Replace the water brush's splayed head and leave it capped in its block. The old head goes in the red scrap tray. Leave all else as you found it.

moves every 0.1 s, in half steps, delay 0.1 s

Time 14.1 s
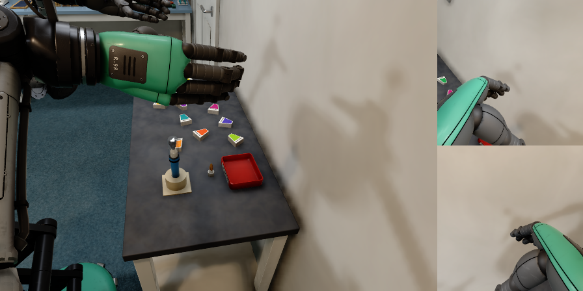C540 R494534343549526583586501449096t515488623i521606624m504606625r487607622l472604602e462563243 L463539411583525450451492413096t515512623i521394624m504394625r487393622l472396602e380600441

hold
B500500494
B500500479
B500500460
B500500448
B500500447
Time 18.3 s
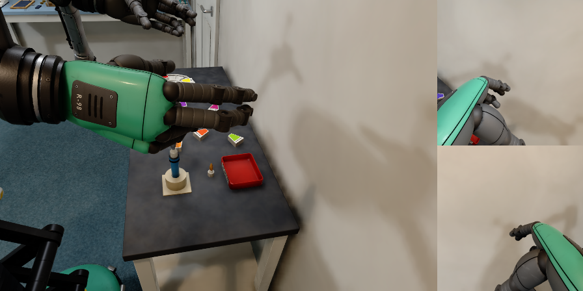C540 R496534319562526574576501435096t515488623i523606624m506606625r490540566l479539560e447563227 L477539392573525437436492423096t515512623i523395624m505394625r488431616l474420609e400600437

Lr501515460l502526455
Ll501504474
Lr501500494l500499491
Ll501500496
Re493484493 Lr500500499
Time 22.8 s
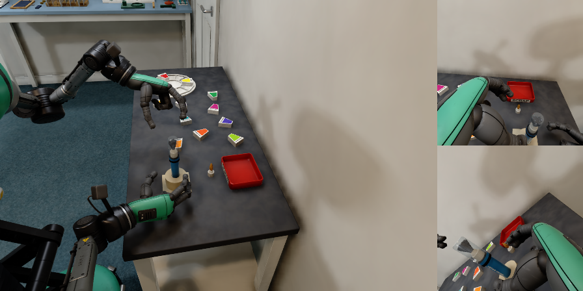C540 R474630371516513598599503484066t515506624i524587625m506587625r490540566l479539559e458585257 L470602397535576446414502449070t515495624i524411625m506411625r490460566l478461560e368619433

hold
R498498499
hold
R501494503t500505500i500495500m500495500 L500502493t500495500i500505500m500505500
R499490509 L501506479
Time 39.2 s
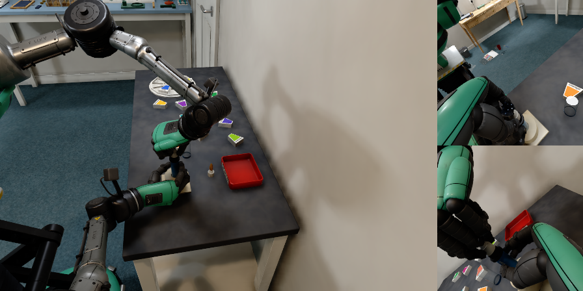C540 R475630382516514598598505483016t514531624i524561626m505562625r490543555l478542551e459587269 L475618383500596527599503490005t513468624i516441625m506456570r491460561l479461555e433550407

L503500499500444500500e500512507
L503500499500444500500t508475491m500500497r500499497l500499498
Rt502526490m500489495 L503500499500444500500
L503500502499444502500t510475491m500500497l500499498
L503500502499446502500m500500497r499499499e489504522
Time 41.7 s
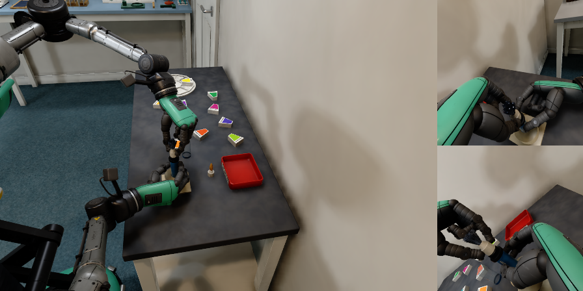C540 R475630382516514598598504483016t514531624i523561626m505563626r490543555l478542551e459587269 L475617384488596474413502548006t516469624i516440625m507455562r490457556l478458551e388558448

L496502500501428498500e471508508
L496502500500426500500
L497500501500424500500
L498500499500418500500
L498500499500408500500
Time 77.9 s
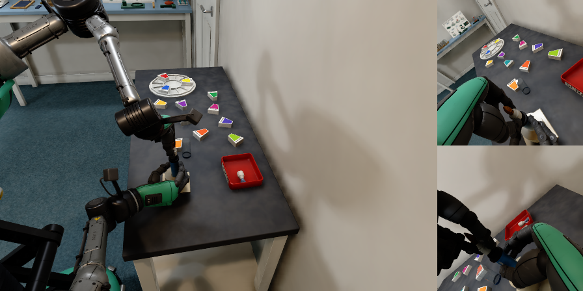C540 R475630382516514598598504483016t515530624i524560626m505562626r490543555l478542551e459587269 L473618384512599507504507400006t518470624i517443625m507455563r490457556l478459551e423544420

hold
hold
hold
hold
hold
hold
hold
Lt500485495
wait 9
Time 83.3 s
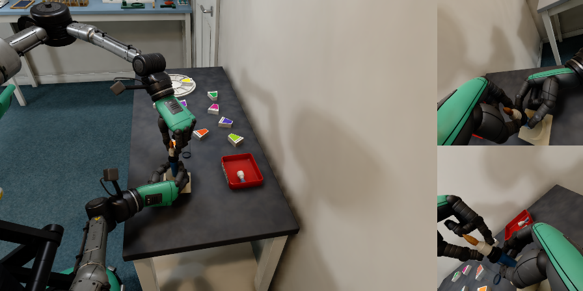C540 R475630382516514598598505483016t515530624i526560625m506562626r490543555l478542551e459587269 L475618384496600494433502574006t517470624i517443625m507455563r490457556l478459551e390563448

L500502493501614506500
L497502493502618504500
L497502493502620504500
L496502495501620506500e598494421
L495502497503622507500
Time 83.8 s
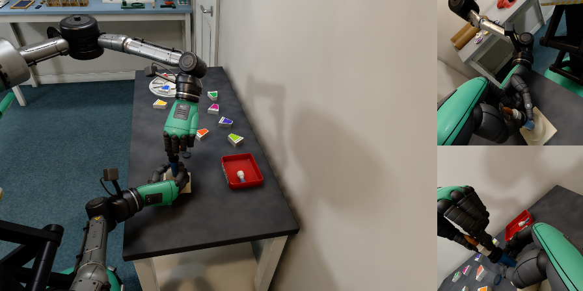C540 R475630382517514598598504483016t514530624i522560625m505562626r490543555l478542551e459587269 L475618383491600502526500597006t516470624i517443625m507455563r490457556l478459551e413567436

L495502497504620505500e574484418
L494502499504620505500e555472426
L494500499505620503500e540444431
L494500501505618503500e528436440
L496500502504602505500e516440451
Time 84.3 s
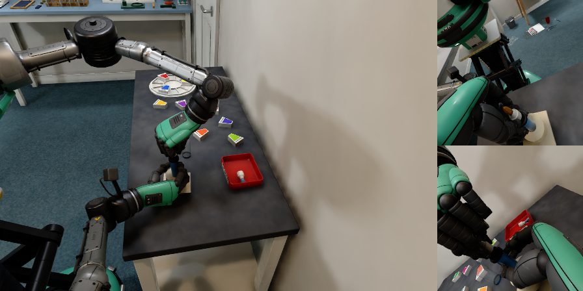C540 R475630382517514598598504483016t514530624i522560625m505562626r490543555l478542551e459587269 L474618382496599512597501525006t517470624i517443625m507455563r490457556l478459551e429560418

L498500503502578504500
L498500503503546502500
hold
hold
L500500500500500500500
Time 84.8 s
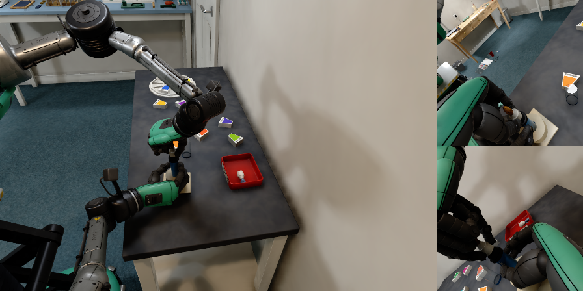C540 R475630382516514598598504483016t514530624i522560625m505562626r490543555l478542551e459588269 L473618383501599514595503468006t517470624i517443625m507455563r490457556l478459551e431552411

Lt500487496i501512495
Lt500495499i500505499
L500500500500496500500t500501500i500499500
L500500500500478500500t500501500
L503502499499458497500t500501500i500499500e500506504
L504502500499428497500t500502500i500498500
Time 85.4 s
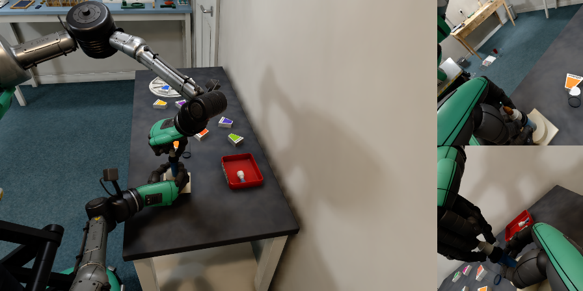C540 R475630382516514598598504483016t514530624i522560625m505562626r490543555l478542551e459588269 L473618383500599514597503477009t516472624i517441626m507455563r490457556l478459551e431553412

L504500500499402497500t500504500i500495500m500500501e487508525
L504500500498386496500t499506500i499489499m500500502r500500503l501502503
L506498501498382496500i498492500m500502507r500502506l500502505e463502557
L505500503498380496500t499501500m500502508r500501503
L505500503498380496500t499498500m500501507r500502505e432516585
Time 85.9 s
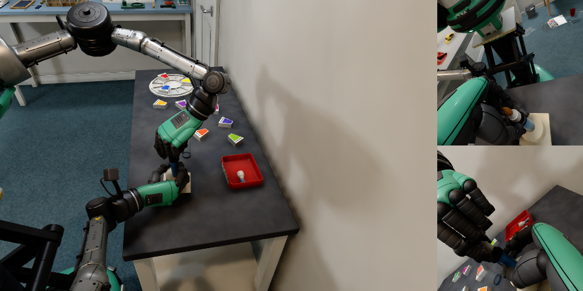C540 R475630382516514598598504483016t514530624i522560625m505562626r490543555l478542551e459587269 L474618382492599510578500563019t516478624i515431625m507457568r490458561l478461555e427555419

L504500505498380496500m500500502r500501504l501500502
L503500507499380494500m500500502r500502503e405502582
L501498506497382493500r500500502l501500502
Re499502502 L500498504497382493500l500500502e395488560
L500498504497390493500m499499501
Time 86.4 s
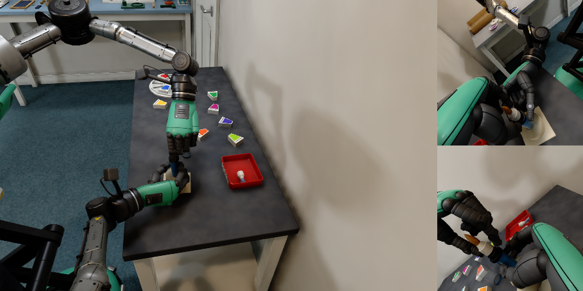C540 R475630382516514598598504483016t514530624i522560625m505562626r490543555l478542551e459588269 L475618383491600498483500599017t515476624i515431626m507457573r490460565l479461558e406556439

L498498503499400494500r500500501l500500501
L497500501498410496500e437476518
L498498499498418496500
Ri498482493 L497498501499424497500m500500501e470494507
L496500502499426497500e479520511
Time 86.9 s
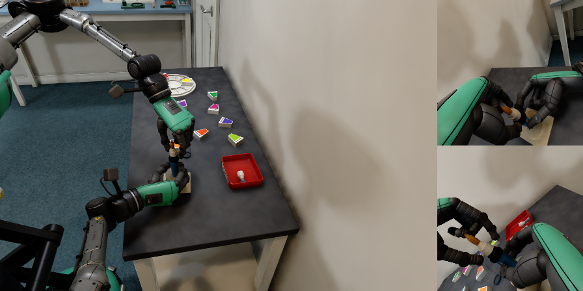C540 R475630382516514598598504483016t514530624i522560625m505562626r490543555l478542551e459587269 L475618384498600492416503554017t515476624i515431626m506457574r490460566l478461559e388551446

L498500503499422497500e495532509
L500498504499418497500e511534505
L500498504499412497500e533530497
L499498502500398496500
L496500500500386496500
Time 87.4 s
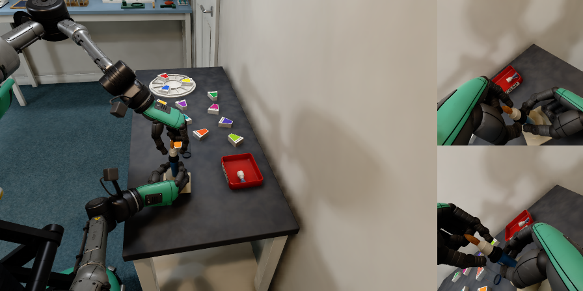C540 R475630382516514598598504483016t515530624i523560626m505562626r490543555l478542551e459588269 L474618385506600492401505485017t515476624i515431626m506457574r490460566l478461559e388558448

L497498498500382496500e611470441
L497500498499380497500e615464423
L498500496499380497500
L496498495501386498500e594478415
Re500502500 L496500495502406501500e568474424
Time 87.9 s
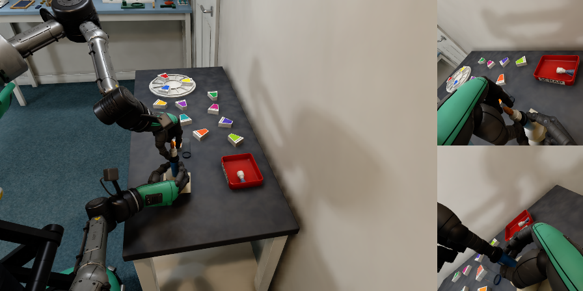C540 R475630382516514598598504483016t515530624i523560626m505562626r490543555l478542551e459587269 L474618385514599501463506407017t515476624i515431626m506457574r490460566l478461559e413552433

L498498496502430501500e542466439
L497500498500462500500
hold
hold
Rt502527490 L500500500
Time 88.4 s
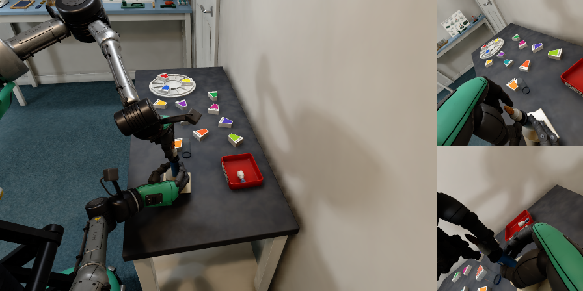C540 R475630382516514598598504483016t515530624i523560626m505562626r490543555l478542551e459588269 L473618384513599507504506400017t515476624i515431626m506457574r490460566l478461559e423547422

L501500498499500497500t500497500i500504500
L501500498500500481500t500496500i500506500
L501498498501498468500t500496500i500506500e489492510
L500498500500498474500t500496500i500506500
Lt500496500i501506500
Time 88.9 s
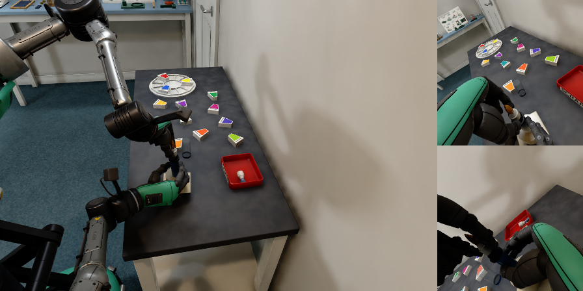C540 R475630382516514598598504483016t514530624i523560626m505562626r490543555l478542551e459588269 L474618384527596507506506400010t515472624i515436626m506457574r490460566l478461559e422547423

Li501506500
Li500504499
Lt501492498i501510497m500500498r500500498l501500499
L500500500502506501500t501486495i502515494m500500497r500500497l501500497
L502500501502526501500t502485495i503515494m500500497r500500497
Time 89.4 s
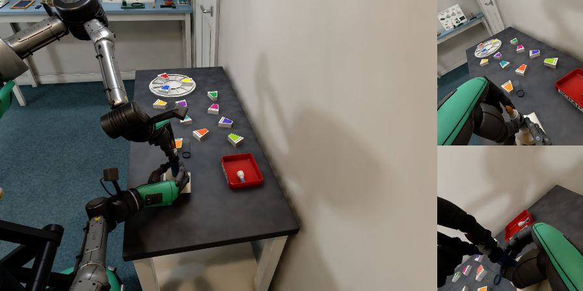C540 R475630382516514598598504483016t514530624i523560626m505562626r490543555l478542551e459588269 L474618384528596507506505400006t515470624i516441626m506457573r490460565l479461559e421546423

L502500504501552503500t502484495i503517494m500500497r500500497l501500497
L501500506499584502500i503516494m500500497r500500497e429496567
L503500507499606502500m500500497r500500497l501499498
L502500504501618503500t500484495m500500497r500500497l500500498
L502500504501618503500
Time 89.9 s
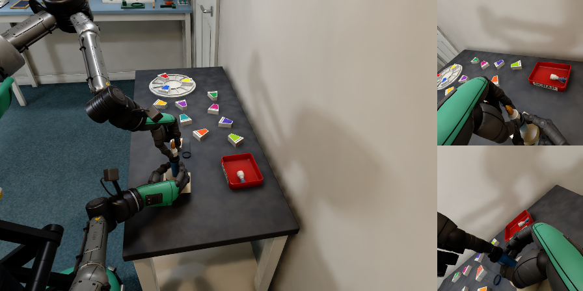C540 R475630382517514598598504483016t515530624i523561626m505562626r490543555l478542551e459587269 L474618384525596489444505417005t516469624i516442625m506456569r490460561l479460554e408546435

L503500502501610503500m500500497r500499497l500499498
L504500500501602503500
L504502500499592502500t502484495m500500497
L504502500499582502500r500499499l500499499
L504502500499576502500
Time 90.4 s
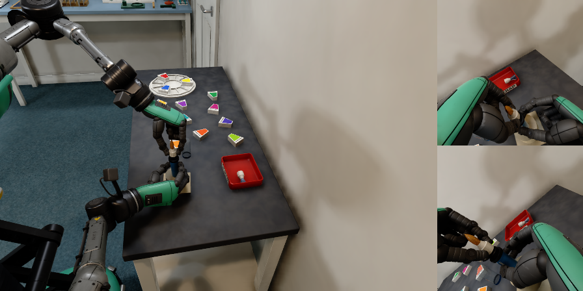C540 R475630382516514598598504483016t514530624i523560626m505562626r490543555l478542551e459587269 L475618384505597476400504494005t515469624i517442625m506456565r490459557l479459552e384557449

L504502500499574502500m500499498e511518502
Re500502500 L504500500499576502500r499499499e523530500
L503500499501578503500e536538494
L504500498501584503500e551538489
L503502495501600503500
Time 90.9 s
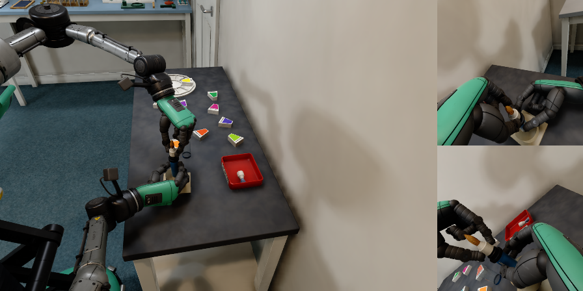C540 R475630382516514598598504483016t514530624i523560626m505562626r490543555l478542551e459588269 L475618384487597479418502557006t516469624i517442625m506455562r490458556l478459551e387563449

L501502494500614504500
L501500494500620504500
L500500493501620503500
L497500493501620503500e611500415
L497500493502620504500e599486408
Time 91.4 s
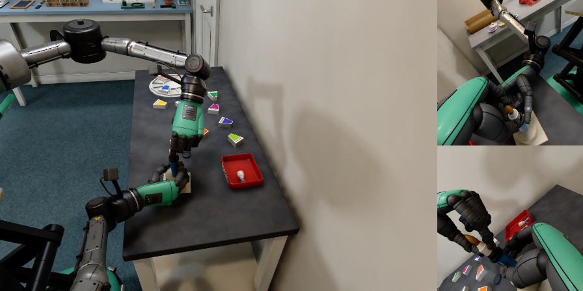C540 R475630382516514598598504483016t514530624i523560626m505562626r490543555l478542551e459588269 L475618383474596501504501600006t516469624i517442625m506455562r490458556l478459551e411568437

L498500496502620504500
L497500498502620504500e565484413
L495500497503620502500e549456420
L494498499503620502500e533426427
L494498501503620502500e517424442
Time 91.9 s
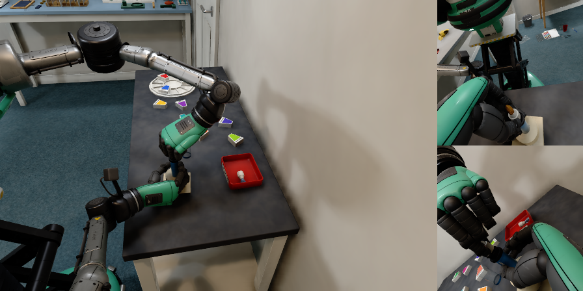C540 R475630382517514598598504483016t514530624i523560626m505562626r490543555l478542551e459588269 L474618383486596525590501545006t517469624i517442625m506455562r490458556l478459551e431564415

L495498504503610502500e506430456
L497498505503590502500
L497498505503562499500
L498498503503532499500
hold
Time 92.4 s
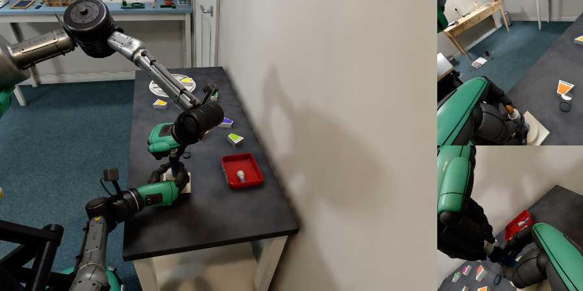C540 R475630382517514598598504483016t514530624i523560626m505562626r490543555l478542551e459588269 L474618383507595529595503469006t517469624i517442625m506455562r490458556l478459551e433550407

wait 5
L500496500
hold
hold
L500496500500498500500t500486496i501513496
L500496500500492500500t500494499i501505499e498496499
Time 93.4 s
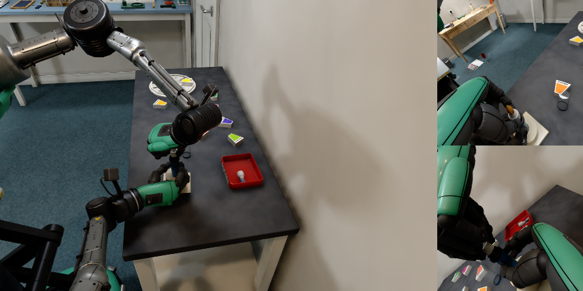C540 R475630382517514598598504483016t515530624i523560626m505562626r490543555l478542551e459588269 L474618383507595530594503467006t516469624i517442625m506455562r490458556l478459551e433550407

L500498500498476499500t500501500i501500500e501500498
L503498499498454499500i501500500
L504500500499422497500t501502499i500499499
L506500501499396497500t501502500i500499499e498524518
L506500501499384497500t500504500i499496499m500500501r500500501
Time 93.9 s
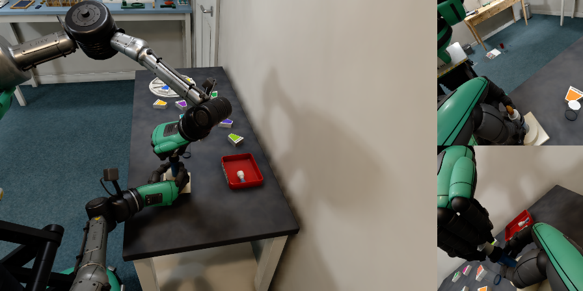C540 R475630382516514598598504483016t515530624i523560626m505562626r490543555l478542551e459588269 L474618383498595530600502500009t516471624i517439626m506455562r490458556l478459551e433552407

L505500503498382496500t500505500i499491500m500500502r500501504l501502503e476508551
L502502504498382496500t499503500i499493500m500501507l500502505e458512575
L503500507498382496500t499501500m500502508r501503504e442522594
L503500507498382496500m500501507r500501505
Rt501527490i498483493 L502500508499380494500m500500505l501500502
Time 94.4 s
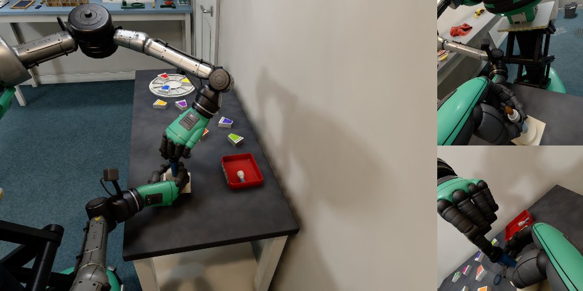C540 R475630382516514598598504483016t515530624i523560626m505562626r490543555l478542551e459588269 L475618383475596515551500586017t515476624i516431625m506457569r490460561l478461555e426557422

L499500506499380494500m500500502r500499503
L497500505498380496500m500499502r500500502l500500502e387494581
L497500505498384496500l500500502
L498500503499388494500r500500501
L496498502499402494500e413486531
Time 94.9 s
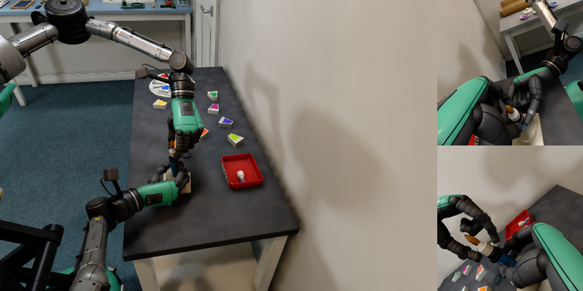C540 R475630382516514598598505483016t514530624i525560626m505562626r490543555l478542551e459588269 L475618384477597487450500586018t515476624i516431625m506456574r490460566l478461558e400556443

L496498500499418494500
L496498500499428497500
L497500498498430499500e466504510
L496500500498430499500e475522510
L496500502501430498500e487532510
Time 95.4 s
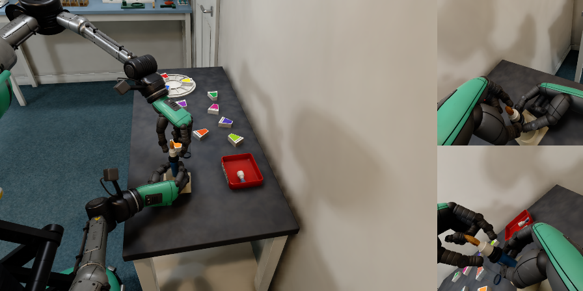C540 R475630382516514598598505483016t514530624i525560626m505562626r490543555l478542551e459588269 L475618384495597475405503530018t515476624i516431625m506456574r490460566l479461559e384554448

L499498502501428498500
L499500502499418497500
Rt503527490 L498498499500408496500
L498498499500398496500e590462461
L499498497499388497500
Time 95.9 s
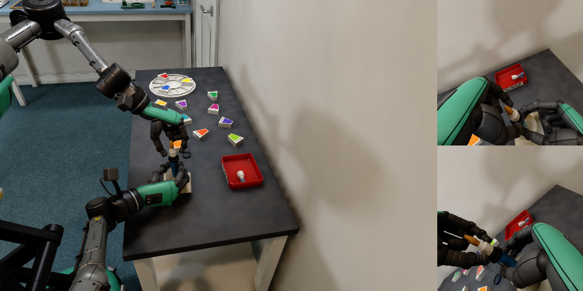C540 R475630382516514598598504483016t514530624i525560626m505562626r490543555l478542551e459588269 L474618384514597478408504462018t515476624i516431625m506456574r490460566l479461559e387556448

L499500497499382497500e631458421
L499500494501380498500e629468405
L497500493501396498500
L496502495502418501500
L499498497502448501500
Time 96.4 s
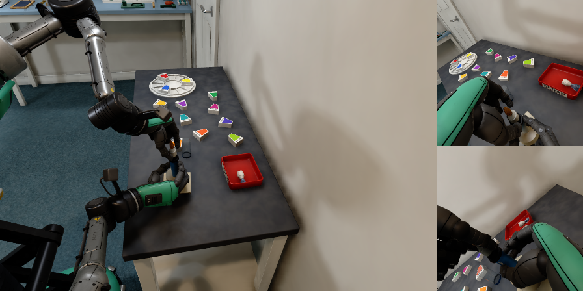C540 R475630382516513598598504483016t515530624i525560626m506562626r490543555l478542551e459588269 L474618384529596499481505402018t515476624i516431625m506456574r490460566l479461559e416549430

L498500499502476501500
hold
hold
L500500500499500502500
hold
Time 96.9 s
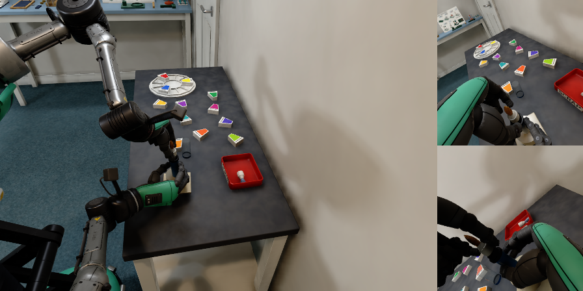C540 R475630382516514598598504483016t515530624i525560626m505562626r490543555l478542551e459588268 L474618384529595507504506400018t515476624i516431625m506456574r490460566l479461559e421549425

Lt500498500i499502500
L497502501498498496500t500496500i499504500
L497502501497496493500i500504500
L497502501t500497500i500505500
Lt500497500i501505500
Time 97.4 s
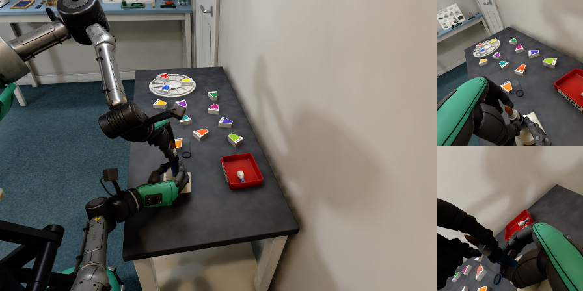C540 R475630382516514598598504483016t515530624i525560626m505562626r490543555l478542551e459588268 L474618384530595506506504400013t515473624i515434625m506456574r490460566l479461559e421550425

Lt500497500i501505500
Lt500497500i501505500
Lt500502500i500505500
Lt500498499i500503499
Lt501491498i501508497m500500498r500500498l500500499
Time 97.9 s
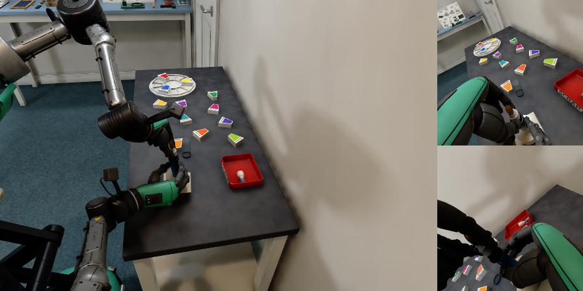C540 R475630382516514598598504483016t515530624i525560626m505562626r490543555l478542551e459588268 L473618384531595506506504400008t515471624i516440626m506456574r490460566l479461559e421550425

L500500500500504500500t501484496i502513495m500500497r500500497l501500497
L500500500500526500500t501484496i502513495m500500497r500500497
L501500503502554501500i503514495m500500497r500500497l501499497e460486534
L501500506502584501500m500500497r500500497
L503500507502606501500i502515495m500500497r500500497l500500498
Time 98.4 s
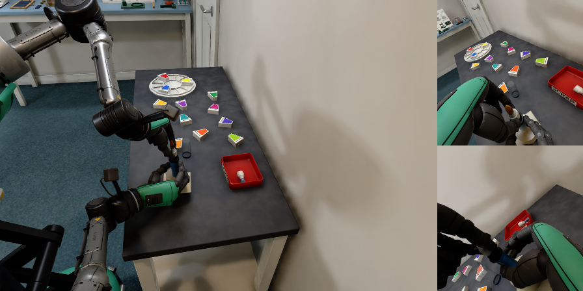C540 R475630382516514598598505483016t515530624i525560626m505562626r490543555l478542551e459588268 L474618384531595501488505401005t515469624i516441625m506456571r490460563l479460556e417549429

L503500507504616500500m500500497r500500497l500500498e376528588
L504500505504618500500
L503500502504610500500m500500497r500499497l500499498
L503502502503602499500
L504502500502590501500m500500497l500499498e440522517
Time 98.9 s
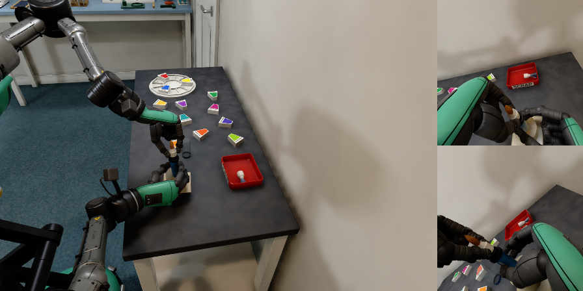C540 R475630382517514598598504483016t515530624i525560626m505562626r490543555l478542551e458587269 L474618384518596478411506455005t515469624i516441625m507456566r490460558l479460553e389555447

L504502500502580501500r499499499
Rt504527490i496483493 L504502500502574501500
L504502500502574501500e508518502
Re503504499 L504502500502574501500m500499499r500498499e519532500
L503502499502574501500e530538497
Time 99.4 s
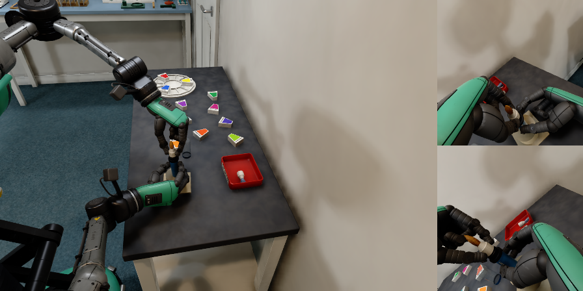C540 R475630382516514598598504483016t515530624i524560626m505562626r490543555l478542551e458587269 L474618384499597474403506525005t515468624i516441625m507456563r490459557l478459551e382559449

L503500499502578501500
L502502497503594502500e571522480
L503500495503608502500
L501502494503616502500
L501502494504620500500e615500435
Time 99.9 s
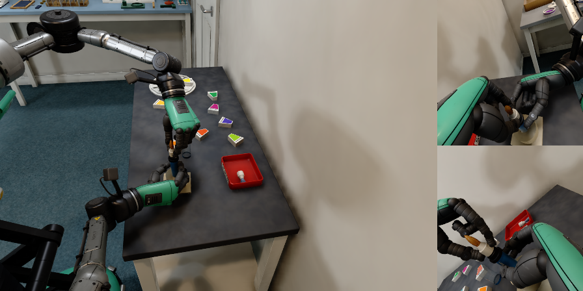C540 R475630382516514598598504483016t515530624i524560626m505562626r490543555l478542551e459588269 L474618384481597485448503585006t515468624i516441625m507455563r490457556l478459551e397566446

L500500493504620500500
L497500493504620500500
L496502495505620503500e590490410
L496500495506620501500
L496500495507620500500e554472423
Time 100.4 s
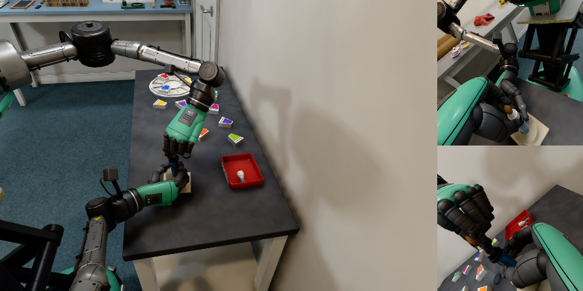C540 R475630382516514598598504483016t515530624i524560626m505562626r490543555l478542551e459588269 L474618383479597511549501587006t515469624i516441625m507455563r490457556l478459551e423566427

L495500497507620500500e538446430
L494500499509620501500e525420433
L494500501509616501500e511424448
L495498504506596501500
L497500505504572500500
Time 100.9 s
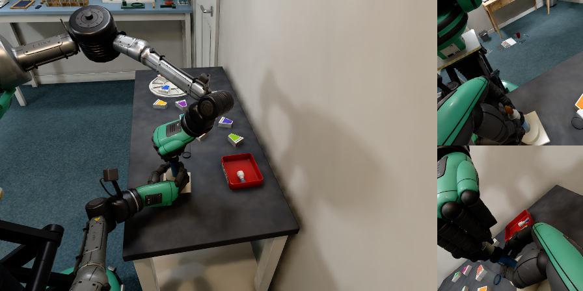C540 R475630382516514598598504483016t515530624i524560626m505562626r490543555l478542551e459588269 L474618383501596528600499501006t515469624i516442625m507455563r490457556l478459551e432553410

L500500504503540499500e496486500
hold
hold
L500500500500500500500
hold
